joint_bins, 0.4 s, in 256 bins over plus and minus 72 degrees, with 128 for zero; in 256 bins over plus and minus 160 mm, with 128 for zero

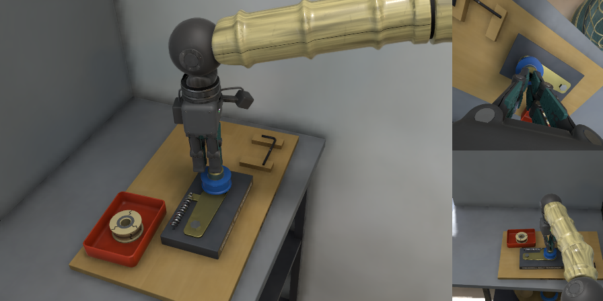R joints 113 1 69 75 -62 -78 -3, 771 226 112, 0 0 -100, -94 35 0, 8. Torso joints 482. Camera 142 322 660, 75 -16 -64, -24 -97 -5

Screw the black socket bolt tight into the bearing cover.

135 126 117 127 139 134 208 1 127
